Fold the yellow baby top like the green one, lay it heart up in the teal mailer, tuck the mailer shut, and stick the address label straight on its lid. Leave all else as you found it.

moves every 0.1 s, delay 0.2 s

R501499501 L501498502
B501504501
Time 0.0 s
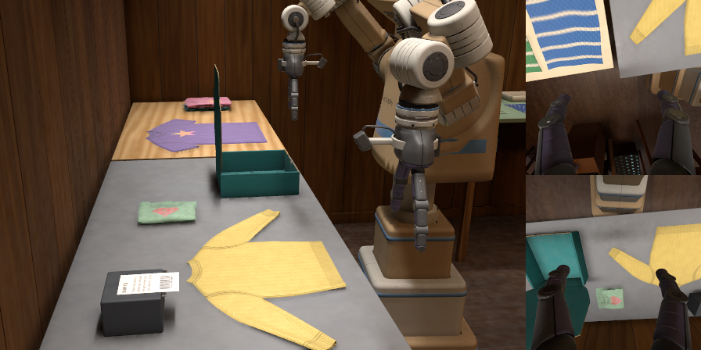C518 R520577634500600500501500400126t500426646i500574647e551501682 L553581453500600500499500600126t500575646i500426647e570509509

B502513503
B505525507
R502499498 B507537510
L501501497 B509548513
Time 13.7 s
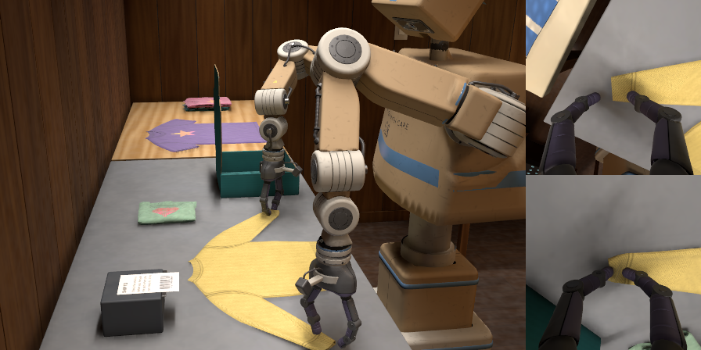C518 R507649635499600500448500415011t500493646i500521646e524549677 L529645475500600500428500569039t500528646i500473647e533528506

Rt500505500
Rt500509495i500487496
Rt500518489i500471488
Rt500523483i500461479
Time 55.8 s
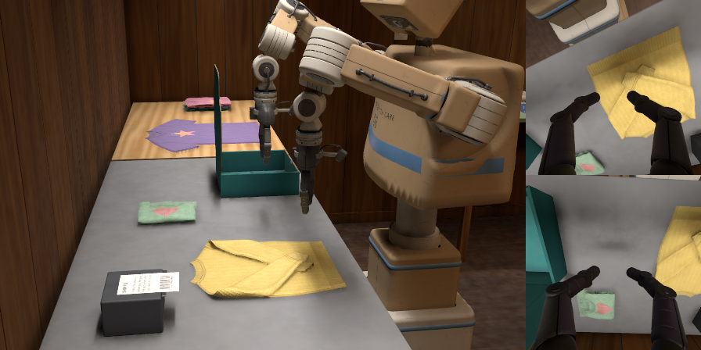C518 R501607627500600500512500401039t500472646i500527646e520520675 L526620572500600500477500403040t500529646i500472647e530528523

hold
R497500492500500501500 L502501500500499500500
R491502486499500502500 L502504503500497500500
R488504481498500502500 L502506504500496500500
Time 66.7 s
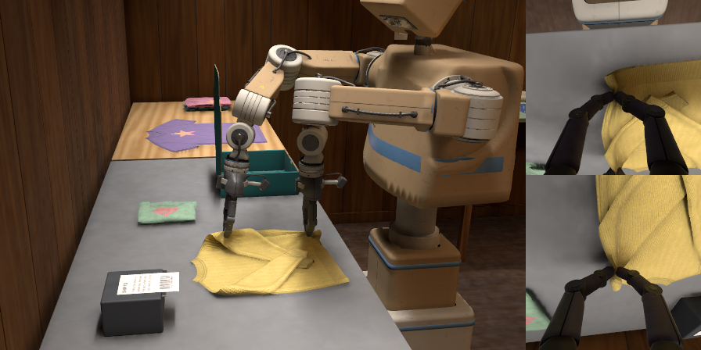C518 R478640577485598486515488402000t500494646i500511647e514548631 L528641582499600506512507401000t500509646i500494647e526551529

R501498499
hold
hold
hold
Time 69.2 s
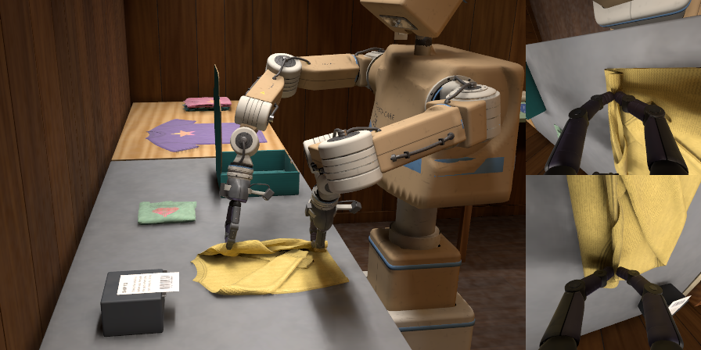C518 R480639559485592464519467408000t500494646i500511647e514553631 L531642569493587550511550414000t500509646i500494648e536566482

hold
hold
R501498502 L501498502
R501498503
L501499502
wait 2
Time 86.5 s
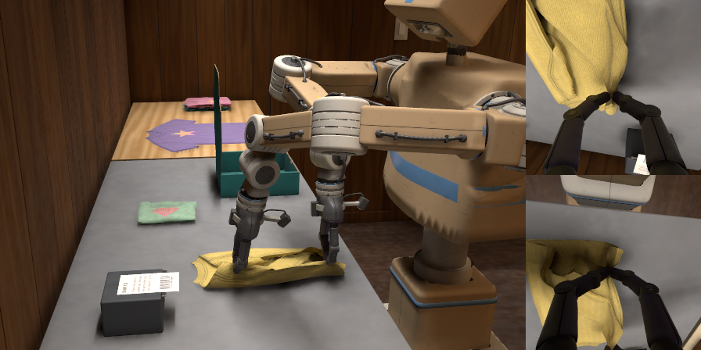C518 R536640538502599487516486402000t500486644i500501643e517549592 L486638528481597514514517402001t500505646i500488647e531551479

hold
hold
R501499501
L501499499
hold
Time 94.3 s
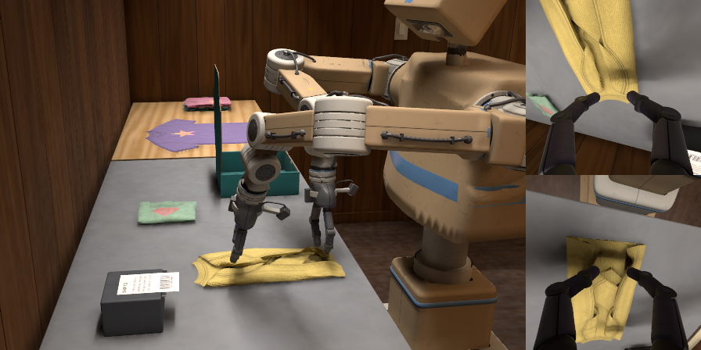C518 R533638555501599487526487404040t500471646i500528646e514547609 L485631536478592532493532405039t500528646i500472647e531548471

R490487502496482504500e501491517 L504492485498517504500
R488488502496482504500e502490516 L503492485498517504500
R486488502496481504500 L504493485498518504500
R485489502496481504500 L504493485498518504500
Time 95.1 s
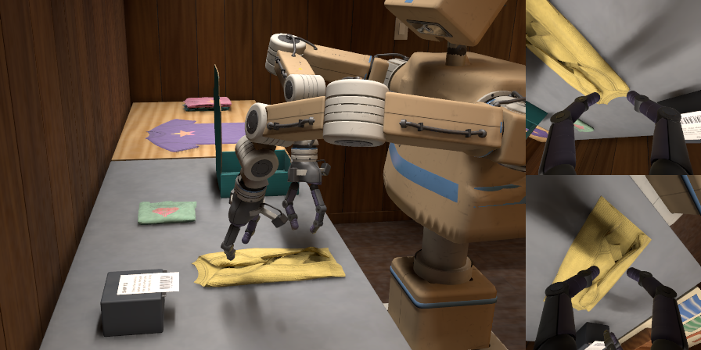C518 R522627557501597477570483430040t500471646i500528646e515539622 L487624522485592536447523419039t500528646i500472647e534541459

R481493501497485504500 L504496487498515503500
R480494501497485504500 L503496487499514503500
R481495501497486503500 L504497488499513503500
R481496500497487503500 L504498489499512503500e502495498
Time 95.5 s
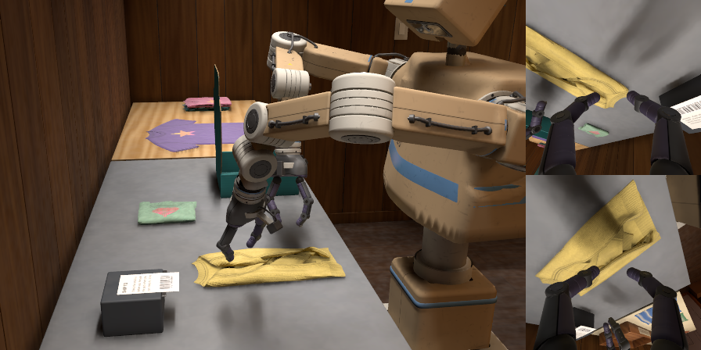C518 R513624558502596472585484450040t500471646i500528646e516538628 L488623516488592537428517433039t500528646i500472647e536538455

R483497500497489503500 L503498490499511503500
R484497500498490503500 L504498490499510503500
R485498500498491503500 L503498491499509502500
R487498500498492502500 L503498492499508502500
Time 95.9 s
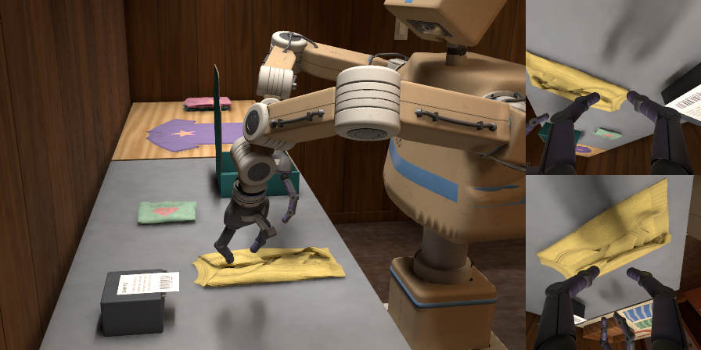C518 R506623558503595468593486467040t500471646i500528646e517539630 L489623512491592537417514446039t500528646i500472647e537536452

R493499501499495501500 L502499496499504501500
L502499499
hold
hold
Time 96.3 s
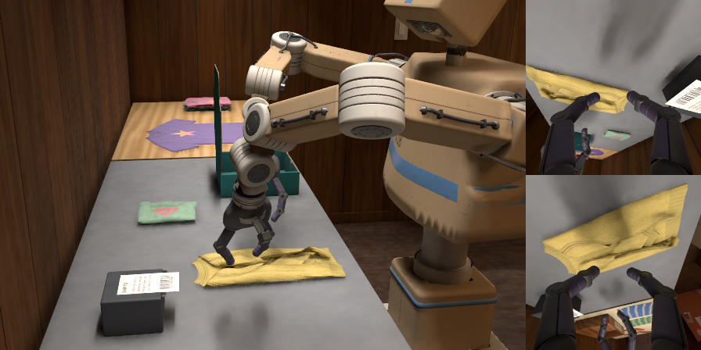C518 R499622558505594466597488480040t500471646i500528646e517539630 L490622508493593537410510457039t500528646i500472647e538535451

B501496500
B502484500
B504469501
B506460501
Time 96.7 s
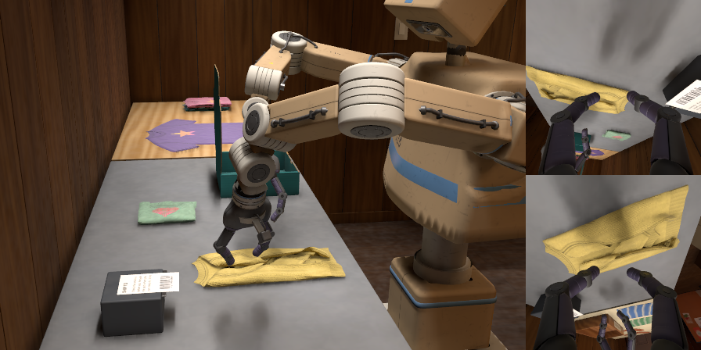C518 R499622558505594466597488480040t500471646i500528646e516539630 L490622509493593537410510457039t500528646i500472647e538535451

B506461501
B504473500
hold
hold
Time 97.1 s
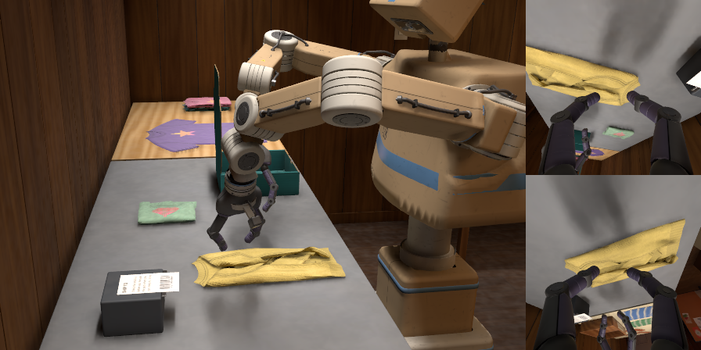C518 R494623575505594466597488481040t500471646i500528646e512539645 L485622526493593536411510456039t500528646i500472647e534535466

hold
hold
hold
hold
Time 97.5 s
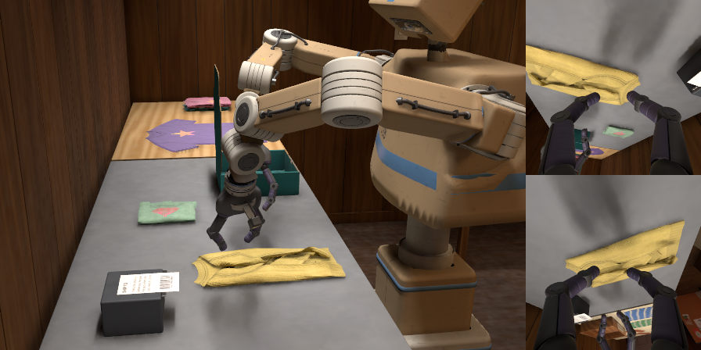C518 R494622574505594467597488481040t500471646i500528646e511539647 L486622525492593537411510456039t500528646i500472647e533535468

hold
hold
R495499496500498501500t500498500i500503500 L497500501500502501500t500503500i500497500
R488499493499497501500 L493502504500504501500
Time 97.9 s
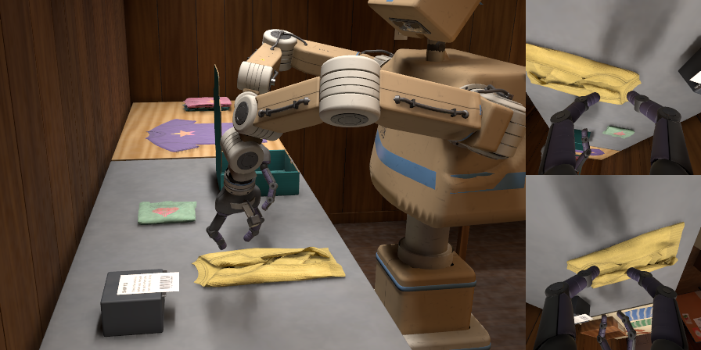C518 R494622575505594466597488480040t500471646i500528646e512539647 L485622526493593537411510456039t500528646i500472647e533535468

R484500491499496501500i500502500 L490504506501505501500i500498500
R483502490499495501500 L489505506501505501500
R482503489498495502500 L488506505500506501500
R480504489498494502500 L488507506500507502500
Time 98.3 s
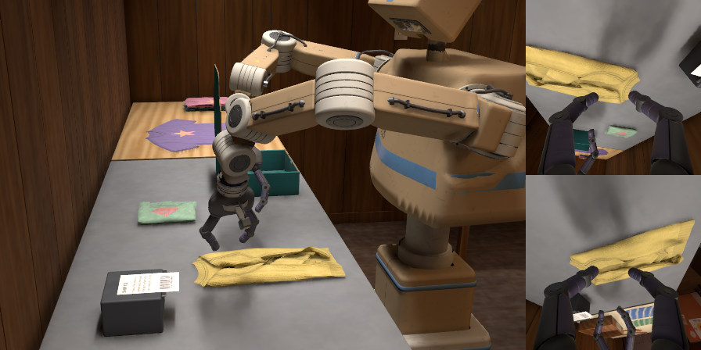C518 R489623572506594466598489486044t500469646i500530646e511539643 L482624528494592538408510462045t500531646i500470647e532536472

R480506489498494502500 L488508506501508502500
R480508489498493502500 L488509506501508502500
R481509490498493502500 L489511505501508502500
R482511491498493502500 L491511505501508502500
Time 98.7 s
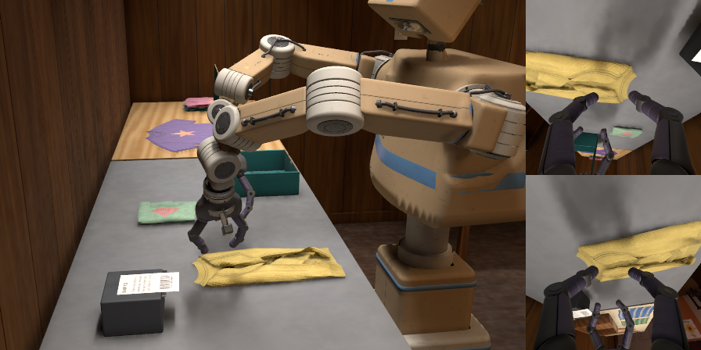C518 R481625568507593464599490494044t500469646i500530646e509542635 L477627530496592539405508471045t500531646i500470647e529540479

R484512492497493503500 L493512503501509502500
R486513493498493503500 L495513502501508502500
R489513495498494502500 L497514502
R491513497498495502500 L498513501501501501500
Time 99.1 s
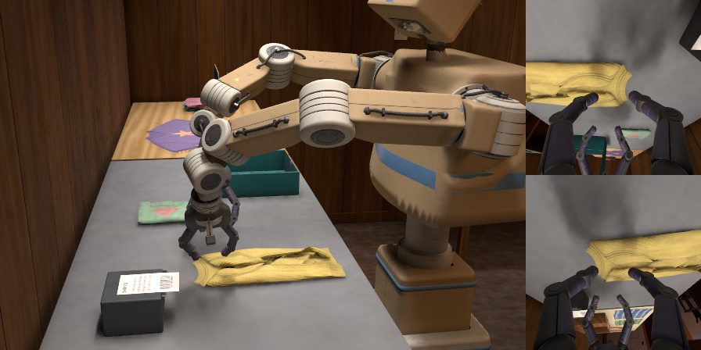C518 R472630564509592462600492505044t500469646i500530646e509546625 L472633532499591541402507483045t500531646i500470647e527547487

R492515499499497501500 L499514500
R494516499499499500500 L500514500
R496517499 L501513500500500499500
R498517500499501500500 L501512500
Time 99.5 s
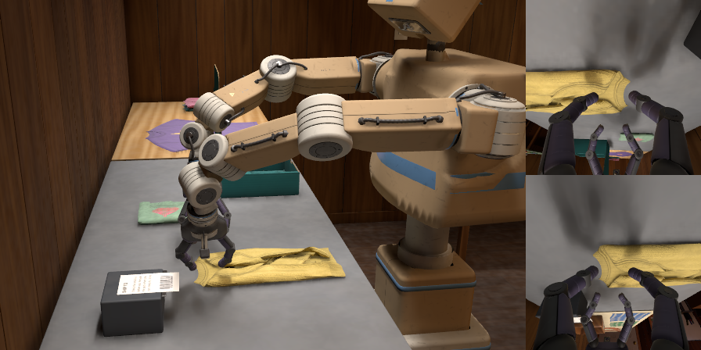C518 R467638562511591460599494513044t500469646i500530646e510553617 L470640532500591542401506487045t500531646i500470647e526554490

R499515500 L502511501501500500500
R500512500 L502508500
R501506501500500500500 L502504499
R503501501
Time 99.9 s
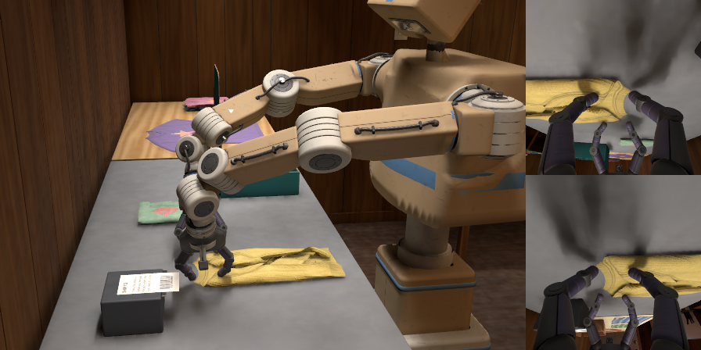C518 R465646562511591459599494513044t500469646i500530646e512562611 L469646533501590543401507488045t500531646i500470647e526560494

hold
R503498501
hold
hold
hold
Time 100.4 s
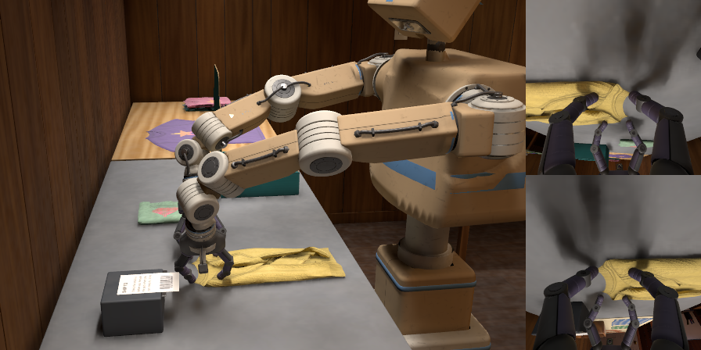C518 R464647561511591459599493513044t500469646i500530646e513564609 L469647533501590543401507488045t500531646i500470647e527562494

R504498502
R505497503 L504497500
hold
R504497502
hold
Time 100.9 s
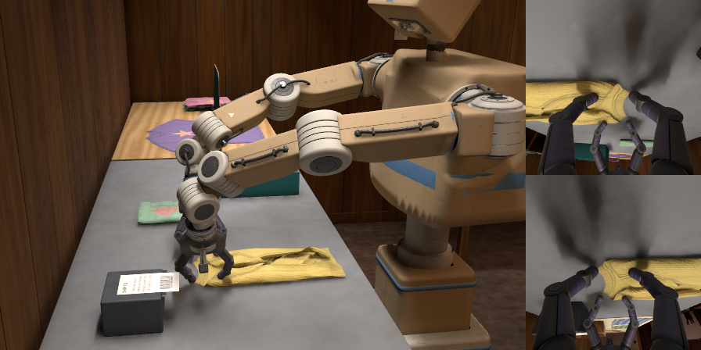C518 R465647562511591459599494513044t500469646i500530646e512564610 L469647533501590543401507488045t500531646i500470647e527561494

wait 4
R503499502 L503499500
R503501503 L503501498
R503502504 L504502497
R503502503 L503502498
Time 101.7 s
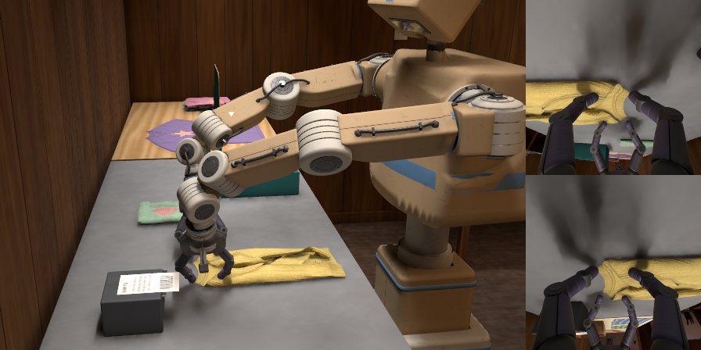C518 R465647562511591459599493513044t500469646i500530646e512563611 L469647533501590543401507488045t500531646i500470647e527561494

R503501501 L503501499
R503501501 L503501500
R503501501
Rt500499500
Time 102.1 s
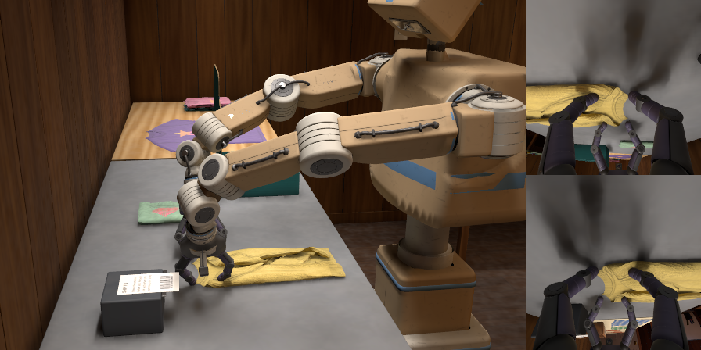C518 R465648563511591459599494513044t500470646i500530646e512564611 L469648532501590543401507488044t500531646i500470647e527562494

R504501501
L504501500
R504501501t500498501
hold
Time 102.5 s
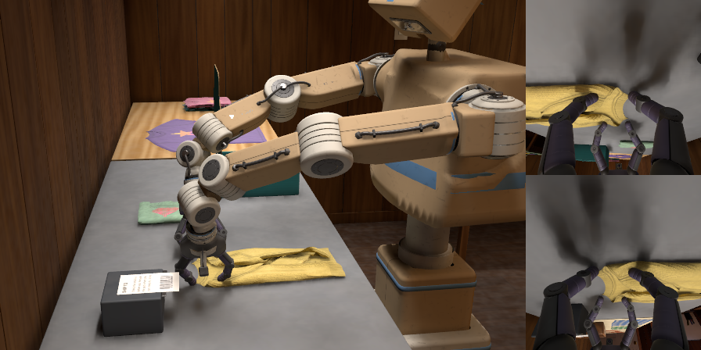C518 R465648563511590459599494513044t500470645i500530646e512565611 L469648532500590543401506488044t500530646i500470647e527563494

Lt500501501
hold
Rt500497501
hold
Lt500502501
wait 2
Rt500504501i500495501 Lt500495500i500505500
Ri500495500
R504501501t500505500i500495500 L504501500t500495500i500505500
R505501501t500506500i500494500 Lt500494500i500505500
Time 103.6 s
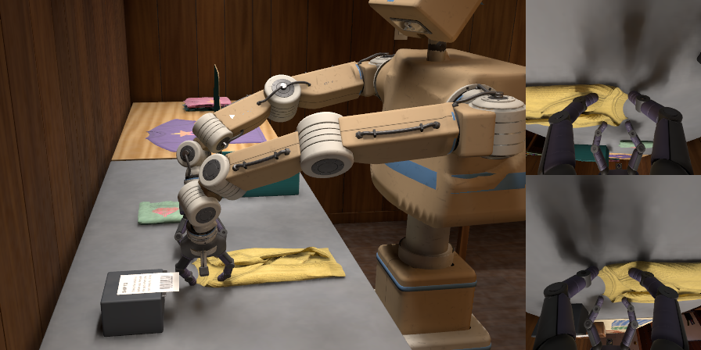C518 R465648563511591459599494513043t500470646i500530647e512565611 L469648532500590543401506488043t500530646i500470647e527563494

Ri500495500 Li500505500
R506500501t500506500i500495500 Lt500494500i500505500
Rt500506500i500494500 Lt500494500i500506500
Rt500506500i500494500 Lt500494500i500506500
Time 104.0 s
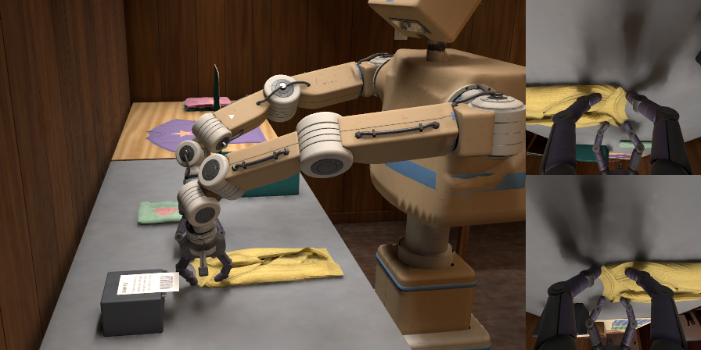C518 R464648563510591459599494513033t500475646i500524647e512565611 L469648532500590543401506488034t500526646i500476647e527562494

Rt500506500i500494500 L504500500t500494500i500506500
R504501501t500506500i500494500 Lt500494500i500506500
Rt500506500i500494500 L504501500t500494500i500506500
Rt500506500i500494500 Lt500494499i500506499
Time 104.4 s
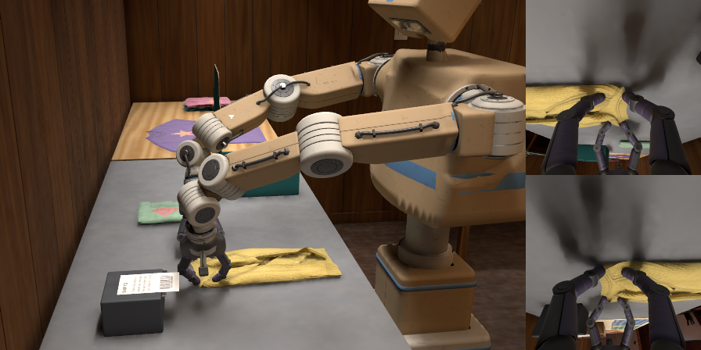C518 R465648563511591459599494513022t500481646i500519647e512564611 L469648532500590543401506488023t500520647i500481647e527562494

Rt500506499i500493499 Lt500494499i500506499
Rt500506499i500493499 Lt500494499i500506499
Rt500506499i500493499 Lt500495500i500506500
Rt500505500i500498499 Lt500495500
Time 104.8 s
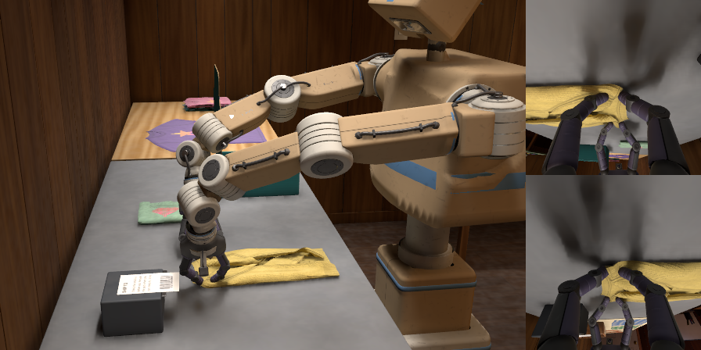C518 R465648563511590459599494513011t500487647i500514647e512565611 L469648532501590543401506488012t500514646i500486647e527563494

Rt500505500 L503501500t500495500i500501500
Rt500505500 Lt500494499
Rt500505500 Lt500494499i500501499
Rt500505500i500499500 Lt500494499
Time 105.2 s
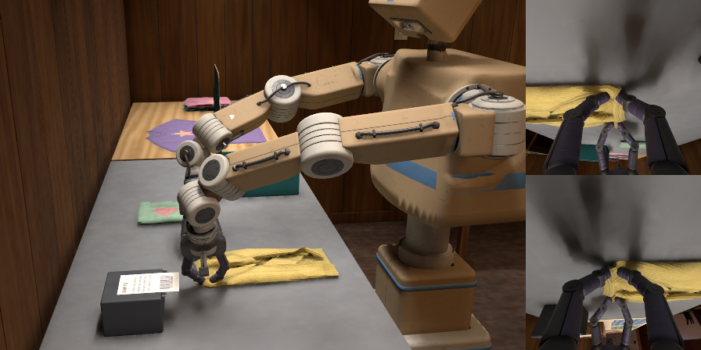C518 R465648563511590459599493513004t500492646i500513647e512565610 L470648532501590543401507488006t500510647i500487648e527563494

R504502501t500505497i500492497 Lt500494499
R504501501t500515491i500476488 Lt500494499
Rt500524484i500462477 Lt500490495i500517493
Rt500527482i500459474 Lt500480488i500532483
R503501502i500460474 Lt500473481i500542472
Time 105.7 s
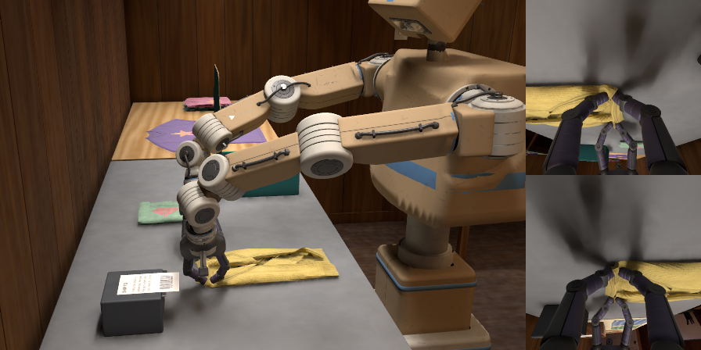C518 R465648563511590459599493513002t500496646i500514647e512565610 L469648532501590543401507488003t500506647i500486647e527563494

Li500541473
hold
hold
L503501500
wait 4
R503502501 L503502500
hold
R503501502 L503501500
hold
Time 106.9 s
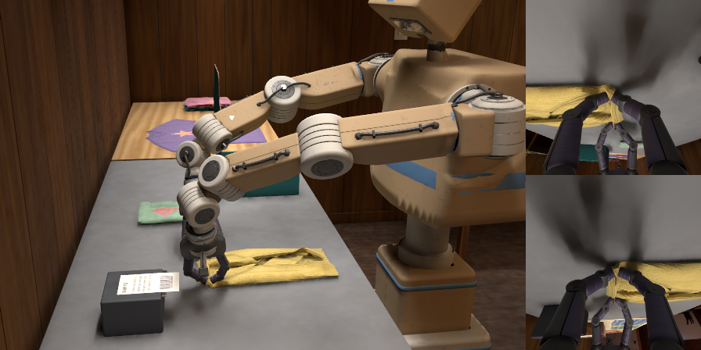C518 R465648563511590459599493513000t500496645i500513646e512565610 L469648532501590543401507488000t500504645i500487646e527563494

hold
R504498502 L504498500
R505495502 L505495501
R505492501 L506492501499499501500
R506488502500501501500 L506488501
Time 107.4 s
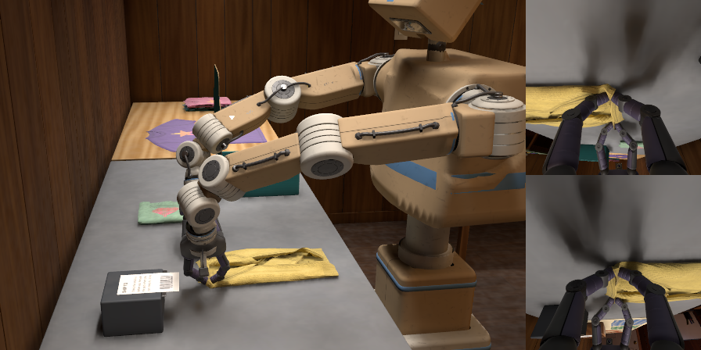C518 R465648563511590459599493513000t500496645i500513646e512565611 L470648532501590543401507488000t500504645i500487646e527563494

R508487502 L507487501500500501500e500492494
R508486502500500502500 L508487501500500502500e500494491
R508487502 L508487501e501490490
R509486501500500502500 L509486501500500501500e501488490
